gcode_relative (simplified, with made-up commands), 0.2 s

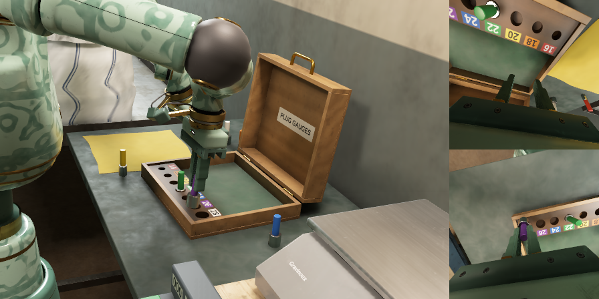R 377 -178 928, -9 0 -100, -2 100 0, 13. L 467 31 920, 37 4 -93, -12 99 -1, 40. Base. Camera -28 -1107 1426, 41 83 -39, 91 -42 7

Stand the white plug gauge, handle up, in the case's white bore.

T1 G91 G1 X13.7 Y23.8 Z-5.0 A0.0 B2.1 C0.0 S0.0
T2 G91 G1 X29.4 Y34.3 Z1.3 A0.4 B-1.5 C-4.7 S39.8
